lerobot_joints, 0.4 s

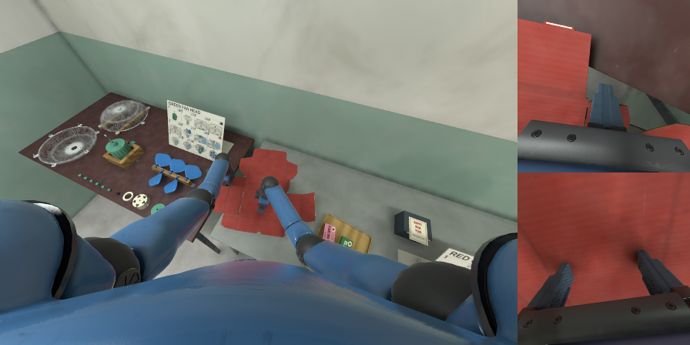R joints -27 15 66 9 -76 -61, 470 17 17, 1 17 -99, -100 7 0, 94. L joints 0 33 37 0 -69 -94, 591 216 10, 1 0 -100, 100 -7 1, 0. Torso joints 777. Base. Camera 95 5 912, 54 4 -84, 7 -100 0
{"right_j1.pos": -26.7, "right_j2.pos": 14.9, "right_j3.pos": 66.1, "right_j4.pos": 8.5, "right_j5.pos": -76.4, "right_j6.pos": -61.0, "right_grip.pos": 100, "left_j1.pos": -0.1, "left_j2.pos": 32.8, "left_j3.pos": 36.7, "left_j4.pos": -0.3, "left_j5.pos": -69.2, "left_j6.pos": -93.6, "left_grip.pos": 0, "t1.pos": 777.1, "forward.pos": 0.0, "left.pos": 0.0, "turn_left.pos": 0.0}

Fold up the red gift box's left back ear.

{"right_j1.pos": -26.5, "right_j2.pos": 15.4, "right_j3.pos": 63.3, "right_j4.pos": 9.1, "right_j5.pos": -73.9, "right_j6.pos": -61.7, "right_grip.pos": 100, "left_j1.pos": -0.5, "left_j2.pos": 32.2, "left_j3.pos": 39.5, "left_j4.pos": 0.0, "left_j5.pos": -71.7, "left_j6.pos": -93.4, "left_grip.pos": 0, "t1.pos": 775.9, "forward.pos": 0.0, "left.pos": 0.0, "turn_left.pos": 0.0}
